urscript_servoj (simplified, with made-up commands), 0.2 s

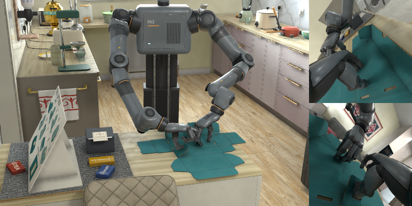R joints 53 14 -83 31 -10 42 52, 622 83 920, 21 44 -87, 3 89 45, 28, tips 20 16 108, 27 77 109, 6 44 75, -13 40 67. L joints 19 45 -41 98 65 -50 -38, 525 155 900, 6 2 -100, -37 93 0, 39, tips 17 -18 124, 26 -74 125, 6 -73 124, -15 -73 121. Torso joints 825. Base. Camera 2188 -134 1686, -94 4 -34, 4 100 0
right: servoj([0.9248, 0.2419, -1.4527, 0.5474, -0.1746, 0.7355, 0.9046])
right: rq_move(181)
right: set_thumb([0.020, 0.016, 0.108])
right: set_index([0.027, 0.077, 0.109])
right: set_middle([0.006, 0.044, 0.075])
right: set_ring([-0.013, 0.040, 0.067])
left: servoj([0.3346, 0.7796, -0.7122, 1.7083, 1.1368, -0.8779, -0.6597])
left: rq_move(152)
left: set_thumb([0.017, -0.018, 0.124])
left: set_index([0.026, -0.074, 0.125])
left: set_middle([0.006, -0.073, 0.124])
left: set_ring([-0.015, -0.073, 0.121])
set_torso([0.825])
set_base([0.000, 0.000, 0.0000])

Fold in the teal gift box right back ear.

right: servoj([0.9365, 0.1463, -1.4981, 0.4140, -0.1723, 0.7224, 0.8869])
right: rq_move(178)
right: set_thumb([0.019, 0.015, 0.108])
left: servoj([0.3435, 0.7571, -0.7355, 1.6698, 1.1177, -0.8738, -0.6621])
left: rq_move(142)
left: set_thumb([0.016, -0.021, 0.124])
left: set_index([0.027, -0.086, 0.126])
left: set_middle([0.006, -0.072, 0.124])
left: set_ring([-0.015, -0.074, 0.121])
set_torso([0.824])
set_base([0.000, 0.000, -0.0009])
